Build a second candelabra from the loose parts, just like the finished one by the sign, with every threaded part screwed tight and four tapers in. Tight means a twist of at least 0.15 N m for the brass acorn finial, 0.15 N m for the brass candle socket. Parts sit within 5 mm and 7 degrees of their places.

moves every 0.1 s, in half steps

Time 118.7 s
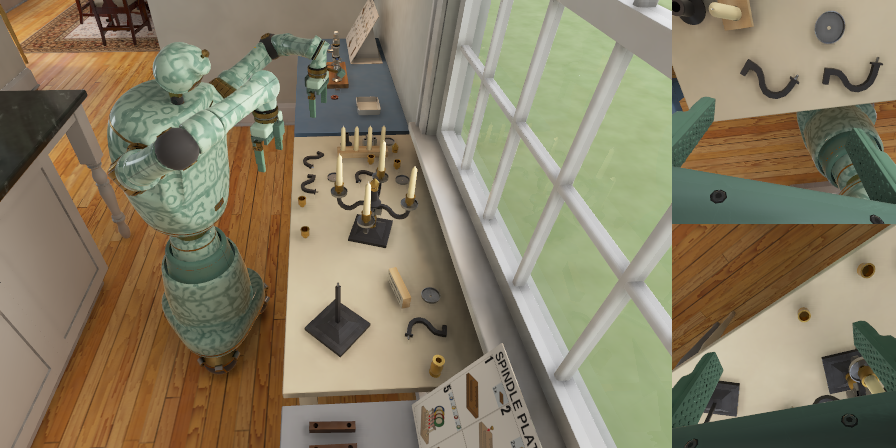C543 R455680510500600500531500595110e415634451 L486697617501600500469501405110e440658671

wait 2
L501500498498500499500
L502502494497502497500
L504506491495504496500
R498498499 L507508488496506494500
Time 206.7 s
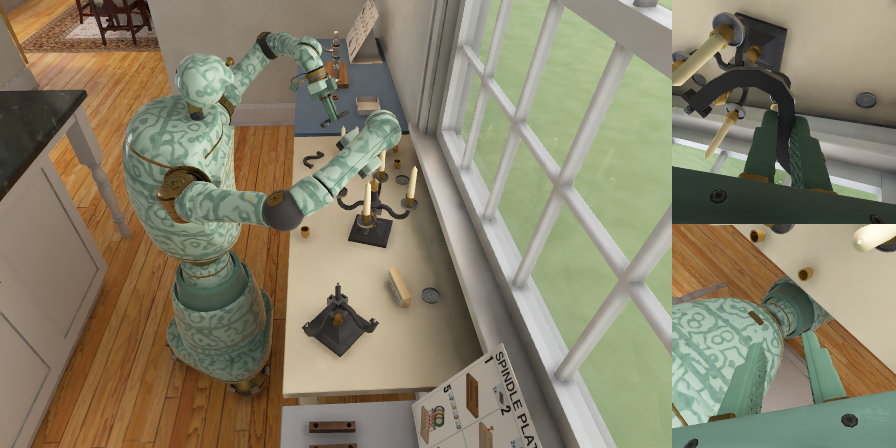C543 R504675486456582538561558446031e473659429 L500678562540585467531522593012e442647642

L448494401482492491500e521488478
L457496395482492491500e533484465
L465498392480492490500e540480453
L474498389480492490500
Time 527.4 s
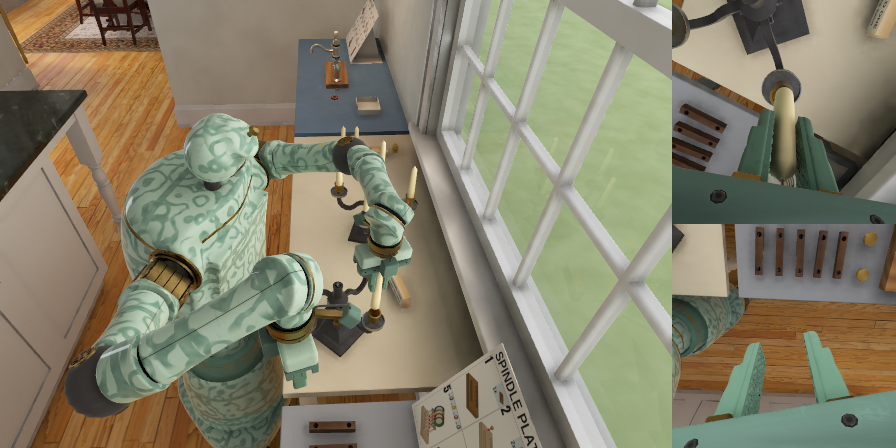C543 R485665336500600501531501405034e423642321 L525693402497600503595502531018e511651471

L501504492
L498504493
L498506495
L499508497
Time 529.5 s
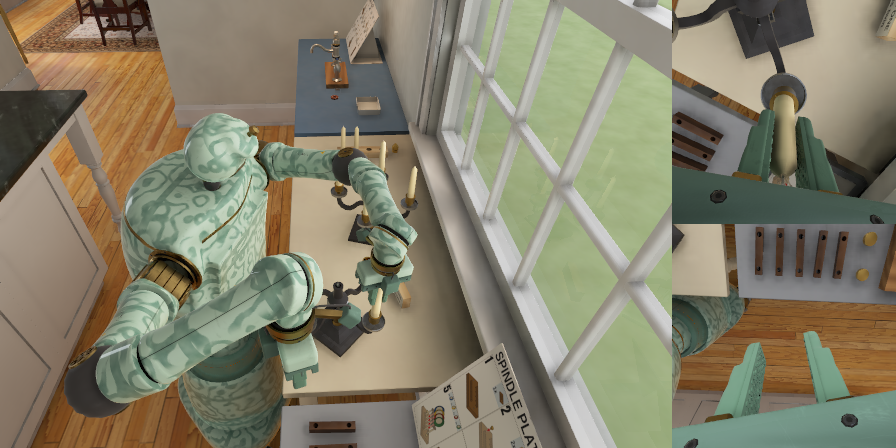C543 R485665336500600501531501405034e423642321 L525703401493600506595504531018e511657468

L497498501
L498500499
hold
hold
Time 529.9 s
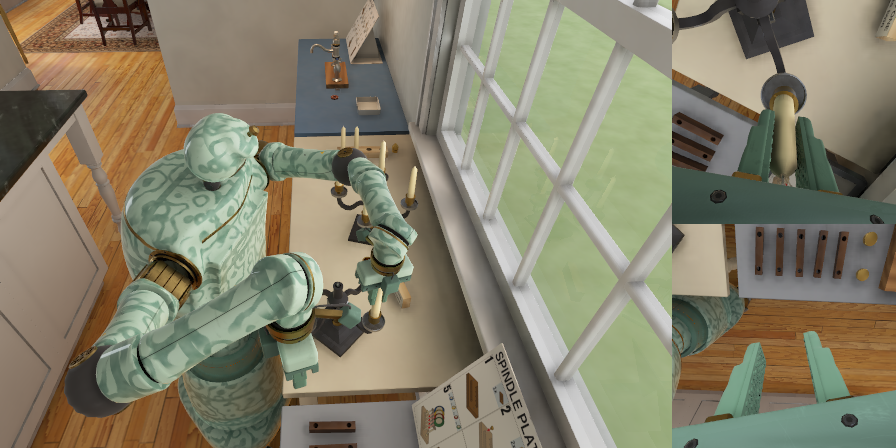C543 R485665336500600501531501405034e423642321 L525703401493600507595504531018e511656467

hold
L499500502500500500516
hold
hold
hold
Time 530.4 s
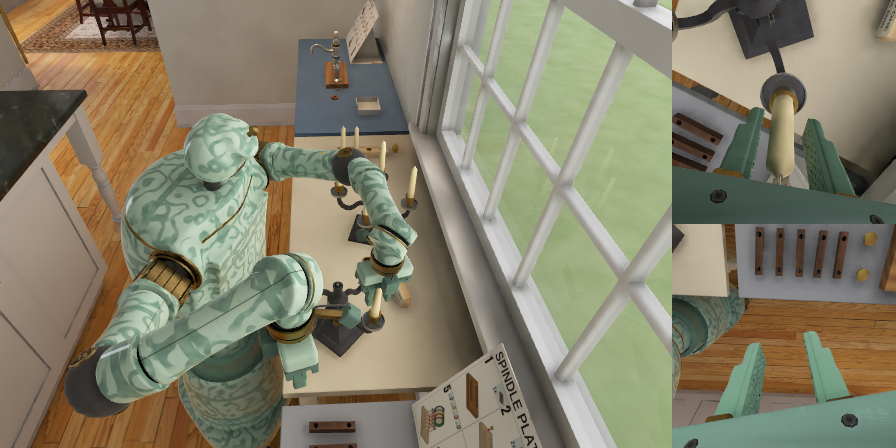C543 R485665336500600501531501405034e423642321 L525703401493600507595504531034e511657467

L498498499
L498492499
L500482500
L503464499
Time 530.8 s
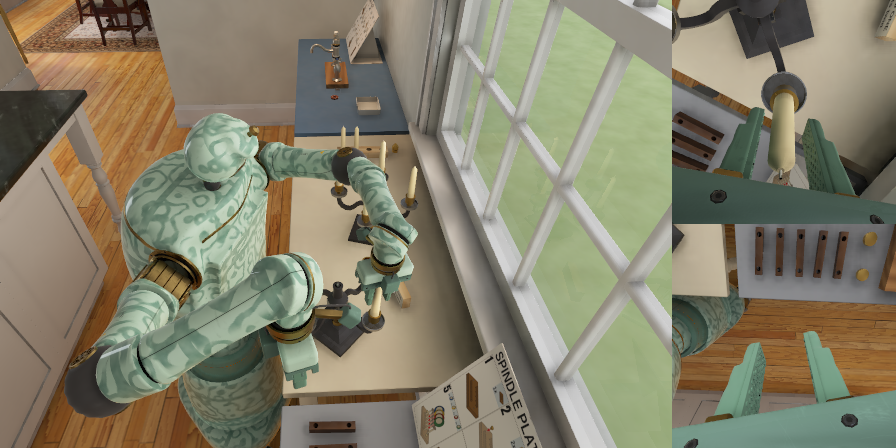C543 R485665336500600501531501405034e423642321 L525701400493600507595504531034e510655467

L503446497
L503432499
L502424505
L500422522
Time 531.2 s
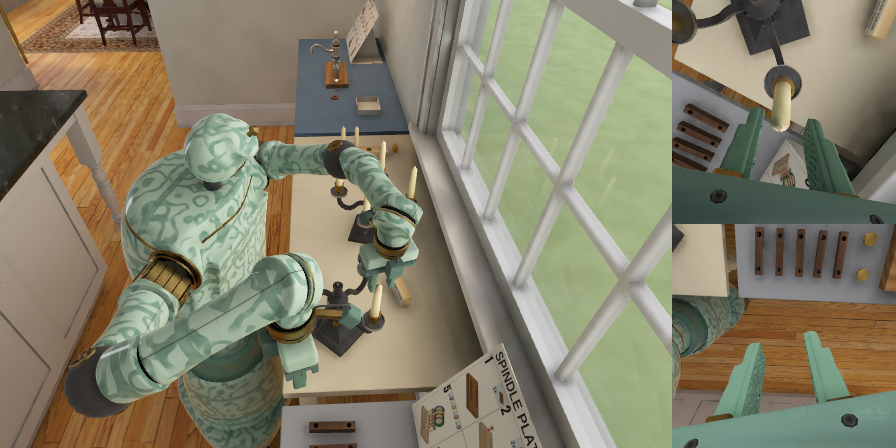C543 R485665336500600501531501405034e423642321 L526688400493600507595504531034e505648464

L499426540
L500426562
L496428578
L493432583
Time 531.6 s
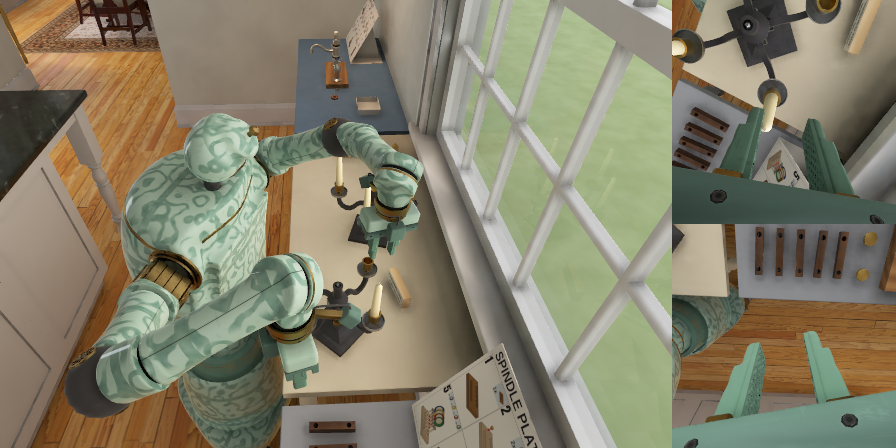C543 R485665336500600501531501405034e423642321 L526672412494600506595504531034e505637474

L494436581
L496448565
L496464543
L497482525
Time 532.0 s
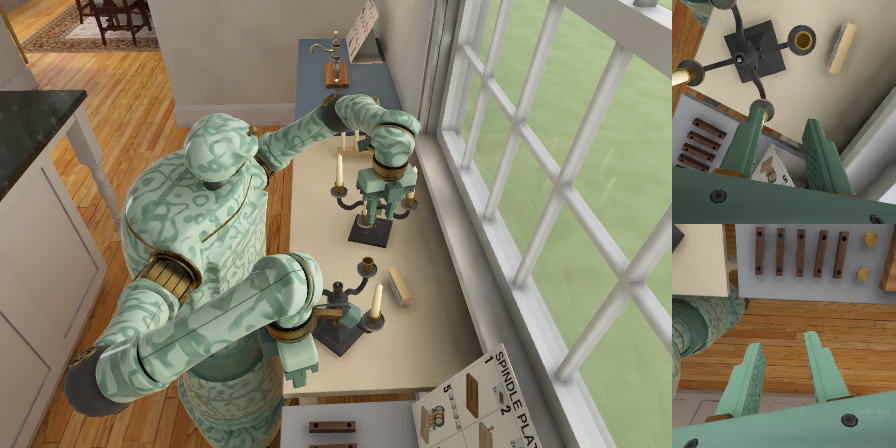C543 R485665336500600501531501405034e423642321 L525661426494600506595504531034e504630487

L498492510
hold
hold
hold
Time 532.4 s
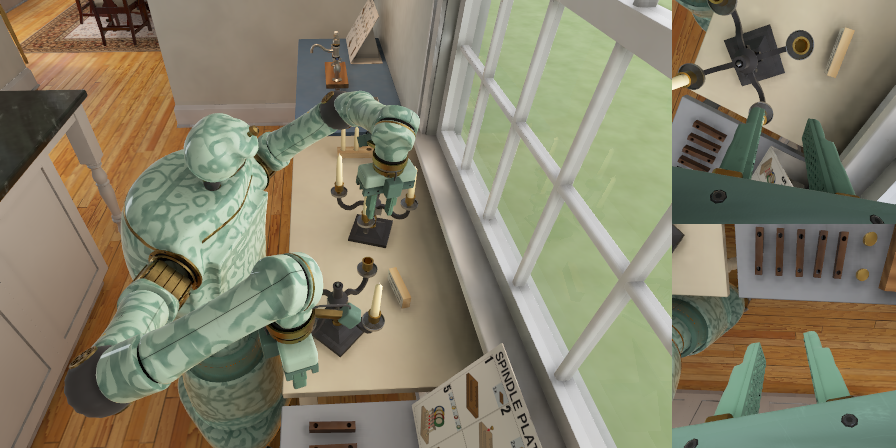C543 R485665336500600501531501405034e423642321 L525660427493600507595504531034e504629488

B500503501
B499509505
B498518510
B497528516
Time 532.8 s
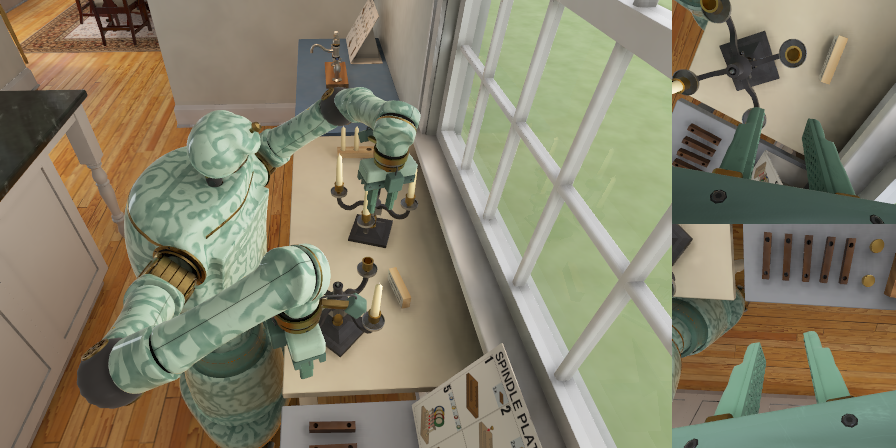C543 R489665343500600501533501406034e426642325 L526660434493600507594504533034e504629493

B497537520
B496544524
B494551528
B493556531
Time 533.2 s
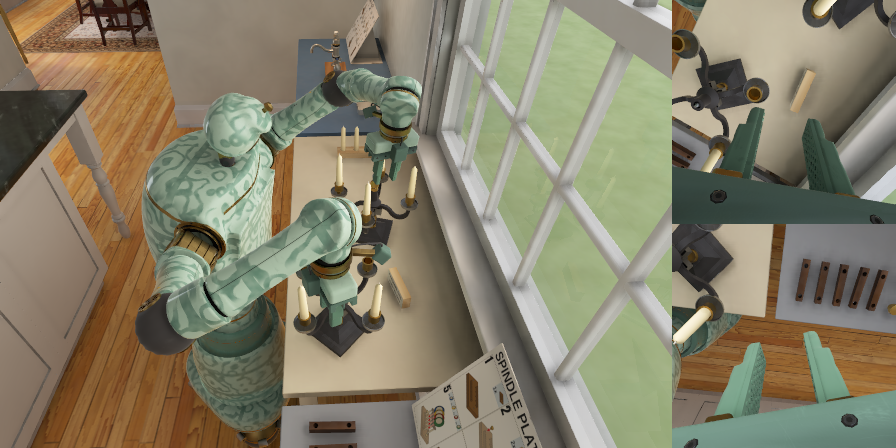C543 R500665369499600501540501408034e438642345 L531660463493600507591504540034e504629518

B493560533
B493562535
B493564535
B493563534
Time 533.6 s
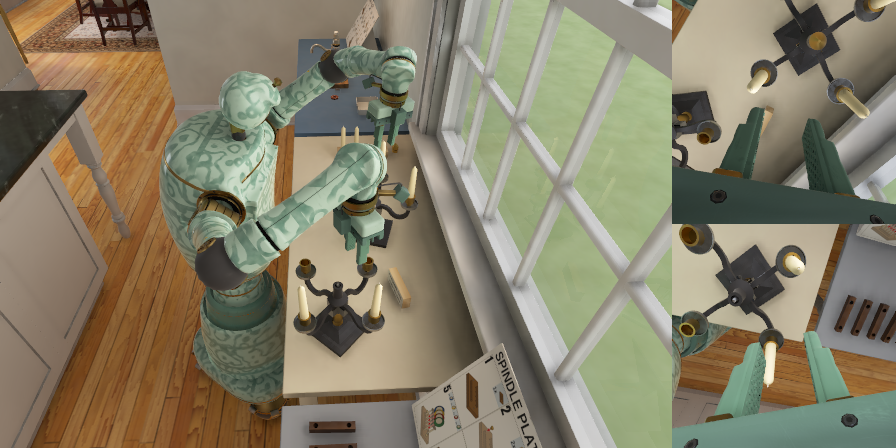C543 R513665405499600501549501413034e453642374 L534660502492600506587504550034e502629553

B493561533
B494556532
B495551529
B495545525
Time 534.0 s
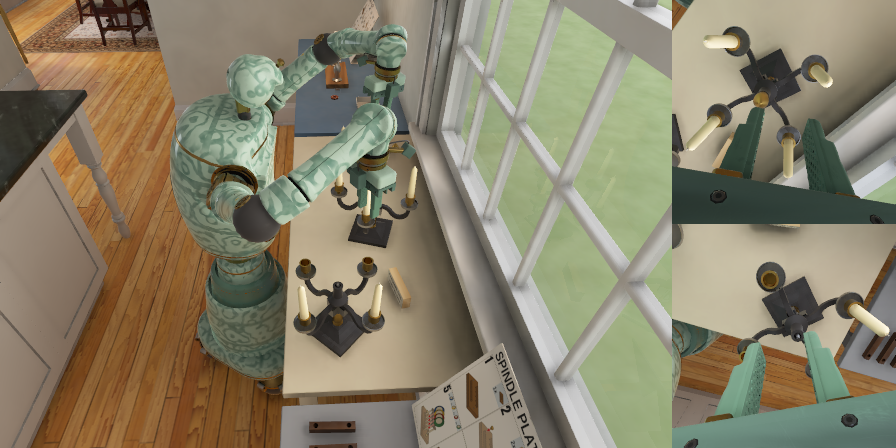C543 R521665438499600500557501418034e464642403 L533660536492600505582504557034e496629585

B496538521
L497498497500500500500 B497530516
B498521511
L500500496 B499510506
